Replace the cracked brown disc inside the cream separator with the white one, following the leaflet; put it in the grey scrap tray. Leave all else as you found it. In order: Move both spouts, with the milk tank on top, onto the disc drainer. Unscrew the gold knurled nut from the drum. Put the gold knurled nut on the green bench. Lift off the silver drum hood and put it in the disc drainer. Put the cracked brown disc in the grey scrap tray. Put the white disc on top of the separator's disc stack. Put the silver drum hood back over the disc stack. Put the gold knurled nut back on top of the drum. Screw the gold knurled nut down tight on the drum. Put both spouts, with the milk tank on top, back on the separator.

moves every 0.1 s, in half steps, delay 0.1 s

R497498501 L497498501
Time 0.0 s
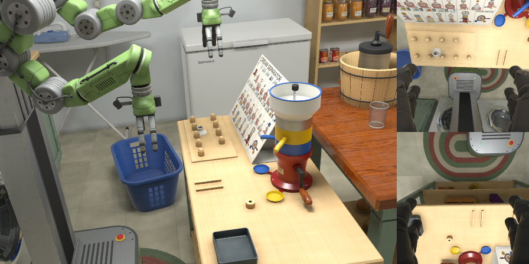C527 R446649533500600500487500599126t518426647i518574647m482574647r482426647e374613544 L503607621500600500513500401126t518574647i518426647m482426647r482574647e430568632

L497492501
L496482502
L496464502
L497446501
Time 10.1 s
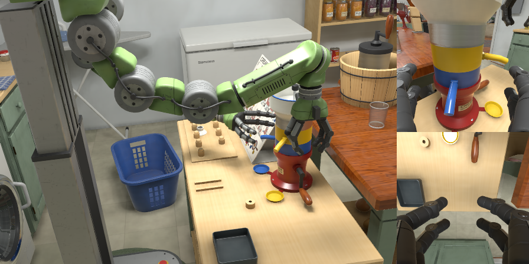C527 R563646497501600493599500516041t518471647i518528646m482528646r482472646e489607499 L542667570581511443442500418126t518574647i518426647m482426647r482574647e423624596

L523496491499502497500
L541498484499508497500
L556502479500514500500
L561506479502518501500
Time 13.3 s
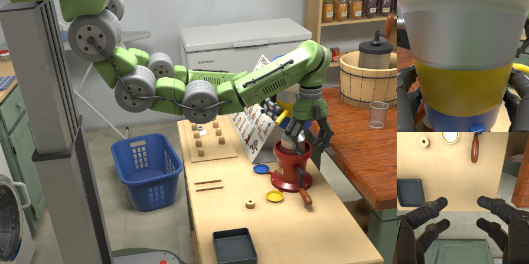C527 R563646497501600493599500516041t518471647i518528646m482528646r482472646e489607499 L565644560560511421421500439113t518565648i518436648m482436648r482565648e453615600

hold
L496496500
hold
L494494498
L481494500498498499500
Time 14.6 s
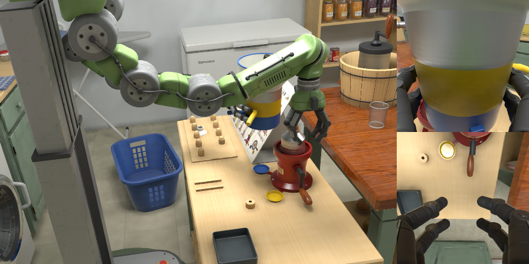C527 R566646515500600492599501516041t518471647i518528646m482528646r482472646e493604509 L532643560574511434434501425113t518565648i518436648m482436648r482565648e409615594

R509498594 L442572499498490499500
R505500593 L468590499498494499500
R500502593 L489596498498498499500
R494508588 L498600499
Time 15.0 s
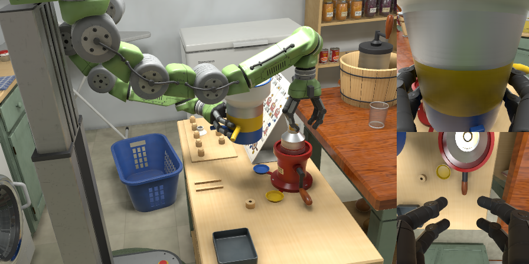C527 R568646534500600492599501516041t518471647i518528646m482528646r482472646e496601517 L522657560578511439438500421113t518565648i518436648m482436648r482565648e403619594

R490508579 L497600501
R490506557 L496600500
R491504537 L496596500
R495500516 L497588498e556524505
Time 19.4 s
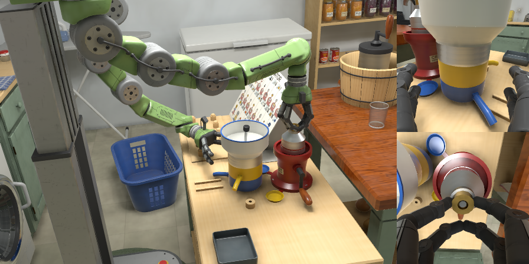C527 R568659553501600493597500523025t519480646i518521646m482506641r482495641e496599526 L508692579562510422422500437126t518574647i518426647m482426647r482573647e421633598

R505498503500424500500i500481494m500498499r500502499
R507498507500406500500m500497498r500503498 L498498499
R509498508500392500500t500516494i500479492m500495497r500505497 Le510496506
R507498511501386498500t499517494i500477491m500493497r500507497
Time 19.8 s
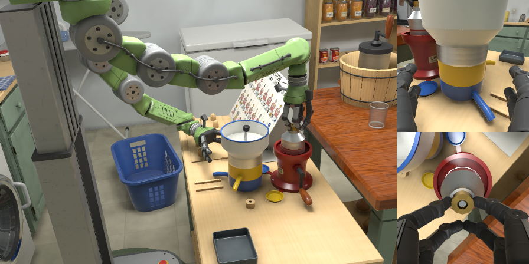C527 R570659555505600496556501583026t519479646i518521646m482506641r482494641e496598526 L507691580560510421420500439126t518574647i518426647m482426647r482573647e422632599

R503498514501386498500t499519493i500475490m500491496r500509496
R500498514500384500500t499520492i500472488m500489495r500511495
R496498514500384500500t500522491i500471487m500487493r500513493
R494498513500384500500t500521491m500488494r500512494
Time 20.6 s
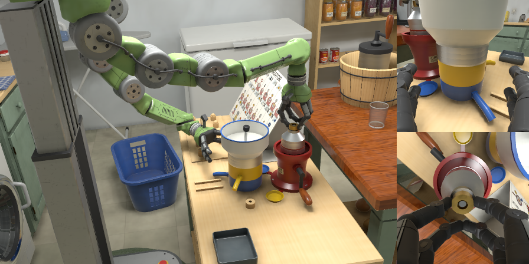C527 R568659561502600506408500540025t518479646i518521646m482506641r482494641e496596526 L508691580560510421420500439126t518574647i518426647m482426647r482573647e423632599

R480498502501384498500t500518493m500491496r500509496
R481498497501384498500i500475490r500508496
R483500494500384500500m500492496
R485500490500386500500
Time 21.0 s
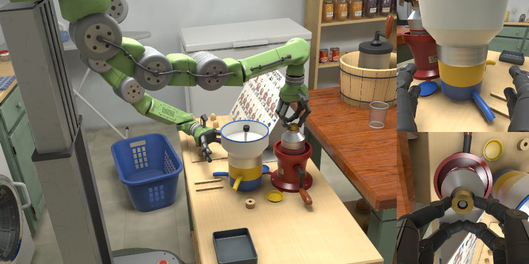C527 R565659561497600506411500454025t519479646i518521646m482506642r482494641e496595526 L508691580560510421420500439126t518574647i518426647m482426647r482573647e423632599

R486498489500386500500
R488498485500384500500
R491498485500384500500
R495498482500384500500
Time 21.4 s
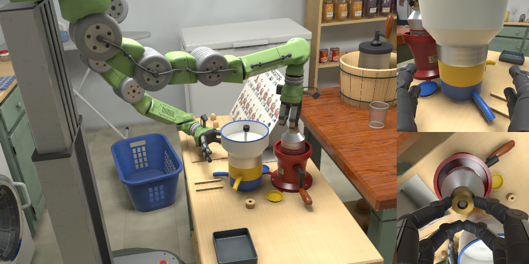C527 R563659558494600502468500405025t519479646i518521646m482506642r482494641e496592526 L508691580560510421421500439126t518574647i518426647m482426647r482573647e423632599

R497498482500384500500t500513495i500481493m500494497r500506497
R502500482500384500500t500504499i500493498m500498499r500502499e504488500
R504500486500392500500t500499500i500501500m500501500r500499500e506494502
R502498489500434500500t500499500i500501500m500501500r500499500
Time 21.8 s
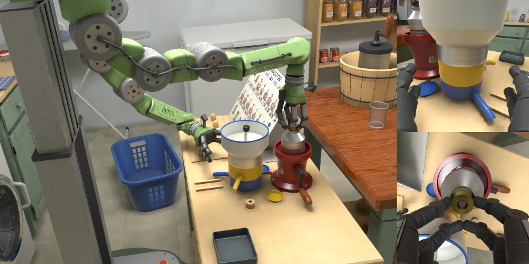C527 R563659555494600496552500415027t519478647i518521646m482506642r482494642e496589526 L508691580560510421421500439126t518574647i518426647m482426647r482573647e423632599

R499500494500478500500t500499500i500502500m500502500r500498500
Rt500498500i500502500m500502500r500498500
R497498498500500500500t500495500i500505500m500508501r500492501
Rt500492499i500507500m500516503r500484503
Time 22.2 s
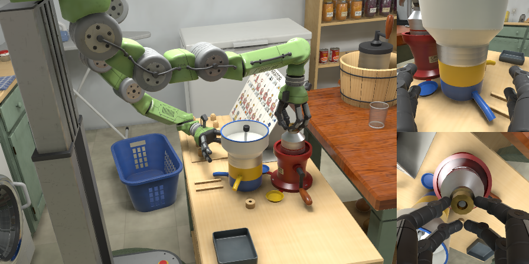C527 R564659554495600495568500427032t519476647i518524646m482509642r482491642e496589526 L508691580560510421421500439126t518574647i518426647m482426647r482573647e423632599

Rt500495500i500504500m500516504r500484504
Rt500499500m500512503r500487503
R497498501500514500500m500507502 L501498503501498498500t500496500i500504500m500503500r500497500
R494496506500560500500m500504501r500496501 L508492514502494497500t500490500i500509500m500509500r500491500
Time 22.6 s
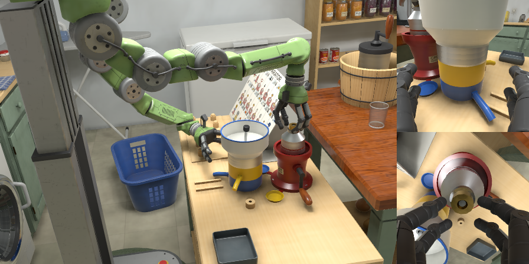C527 R563659554495600495567500426042t519470646i518529646m482526646r482474646e496589526 L508691580561510421421500439126t518574647i518426647m482427647r482573647e423632599

R491496511500600500500 L516486531504486493500t500489499i500511499m500511499r500489499
R491498514500612500500 L529476559509476486500t500491499i500510499m500510499r500490499
R496498514500614500500m500501500 L538468581511466483500t500493499i500510499m500510499r500489499
R500498514500616500500 L544462594510460485500t500494500i500505500m500505500r500495500
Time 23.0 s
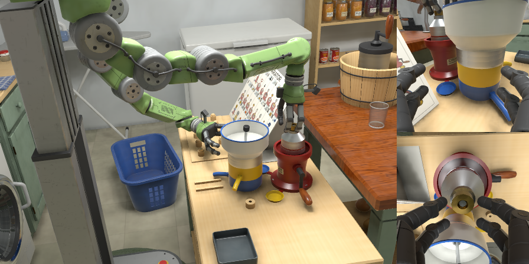C527 R562659558493600501489500401042t519471646i518529646m482528647r482472647e496592526 L514686593574508433433511427102t518560646i518441646m482441647r482558646e421631599

R503498514501616498500 L547462598506456490500t500494500i500505500m500505500r500494500
R505498510501616498500 L548460599503454495500t500497501
R508498510500616500500 L548460599498452499500t500493501i500521500m500520500r500479500
R513498506500616500500 L548458599492450502500t500501500i500503500m500503500r500498500
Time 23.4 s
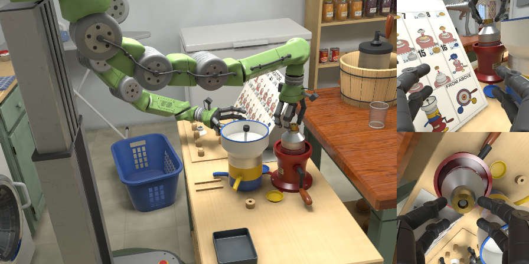C527 R564659560496600505423500437042t519471646i518529646m482529647r482472647e495595526 L525679613590506457457516411092t518554647i518446646m482446647r482553646e420631598

R512500503500616500500 L549456598483448504500t500500499i500502500m500503500r500499500
R514498500500616500500 L548452597473444504500t500500499i500492500m500493500r500508500e498486496
R514496497500616500500 L546446595463440503500e499484497
R513498491500616500500 L540442594452436501500e502482497
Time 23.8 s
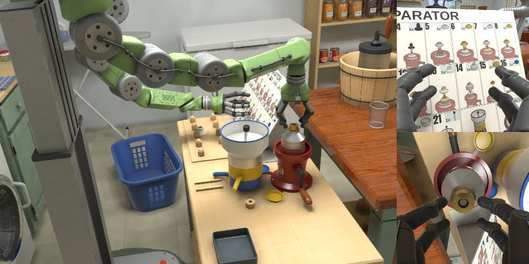C527 R568659561501600507402500520042t519471646i518529646m482529647r482472647e496597526 L536669636600505495495500400087t518553646i518450647m482451647r482550647e420629598

R509498489501610498500 L533442587444436498500
R507498488501594498500 L519452567445442493500r500501500
R503500488500582500500 L508462548448448493500
R503496488500580500500 L504470535443452492500
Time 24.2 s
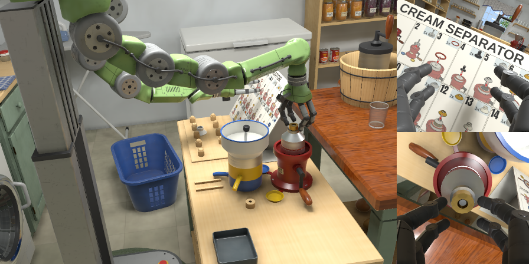C527 R570659559506600504451500587042t519471646i518529646m482529647r482472647e496599526 L542658656592510539539457419088t518552646i518448647m482449647r482552647e420628597

R501498487500594500500e502496501 L497472527431448489500e502550497
R499500483500608500500e502494501 L488472516420442485500
R495498482500614500500e501498503 L482482495414438483500
R492498483500616500500e503500502 L480496471410440485500
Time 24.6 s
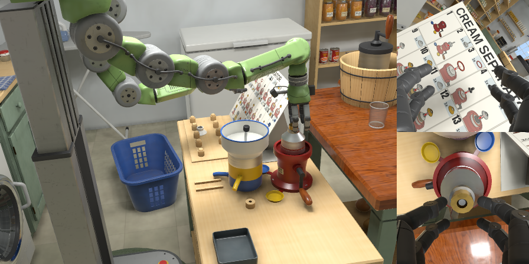C527 R571659556507600499516500599042t519471646i518529646m482529647r482472647e495598526 L541654660575528560555423467088t518552646i518448647m482448647r482552647e420634596

R489498484500616500500e503498502 L480504445409444487500
R488496485500616500500t500503500i500497500m500497500r500503500e503496499 L479506425406446488500
R484498488500616500500t500509500i500492500m500491500r500509500e503496499 L476504407404448491500
R484500492500604500500t500503500i500498500m500498500r500502500e503498499 L476502392406448495500
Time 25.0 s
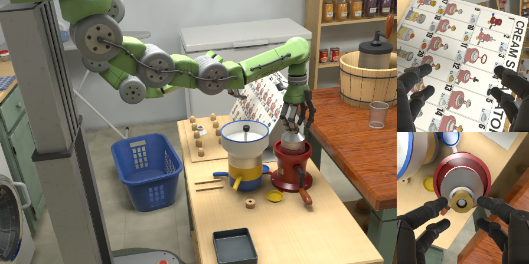C527 R569659553503600494587500550038t519473646i518527646m482527647r482473647e496599526 L535656648555563554544423546088t518552646i518448647m482448647r482552647e426631597

R489498495500562500500t500510497i500485496m500484495r500516495e503496499 L473494386411446498500
Rt500523490i500468486m500468485r500532485e504496500 L470486384416444501500
Rt500533483i500456473m500456473r500544473 L471478389424444504500
Rt500533482i500456472m500467478r500533478 L472474402435450506500
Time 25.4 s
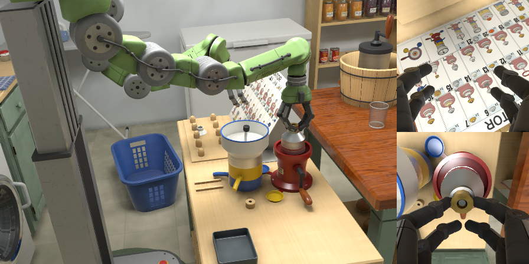C527 R567659553501600493599500513025t519479645i518520645m482506639r482495639e496599526 L529655623540588524512469594088t518552646i518448647m482448647r482552647e431627597

Rt500535482i500455472m500471482r500528482 L479478428452464505500
Rt499533483i500456473m500473483r500527483 L486486455470478502500
Rm500473483 L492494479486490503500
Rt500531485i500457475m500475484r500526484
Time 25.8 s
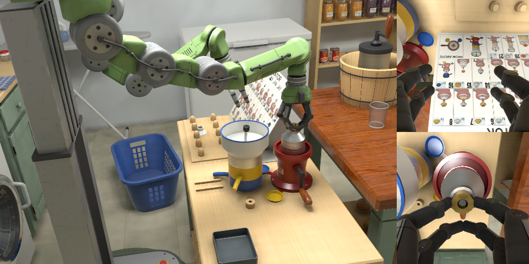C527 R567659553501600493599500513024t518480645i518520645m482505640r482495640e496599526 L525652609534594505488499599088t518552646i518448647m482448647r482552647e434625597

Rt500529486i500459477m500476485r500524485
Rt500528487i500460478m500477486r500523486
Rt500527487i500461479m500478487r500522487
Rt500526488i500463480m500480488r500520488
R500496500500470500500t500526489i500463482m500480489
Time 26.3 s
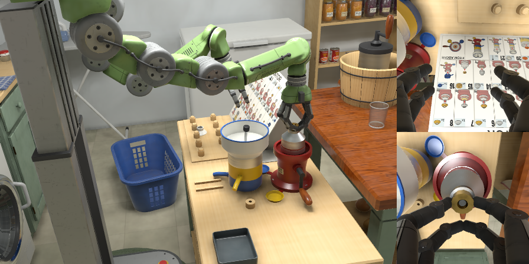C527 R567659553501600493599500514024t518480645i518520645m482505641r482495641e496599526 L525652609533594504488500599088t518552646i518448647m482448647r482552647e434624597

R508496503500422500500t500525489i500464482m500481489r500519489
R510496506500392500500
R509496508500384500500t500525489i500465482m500482490r500518490
R507498511500384500500t500524489i500466483r500517490
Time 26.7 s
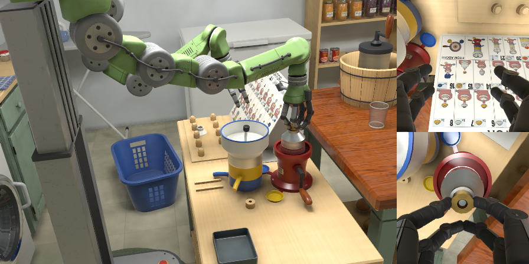C527 R570659554505600495565501576025t519479646i518520646m482505641r482495641e496598526 L525652609533594504488500599088t518552646i518448647m482448647r482552647e434624597

R504498512502384501500t500524490m500483491r500517491
R500496514502384501500t500523490i500467484r500516491
R498496515500384500500
R493496515500384500500
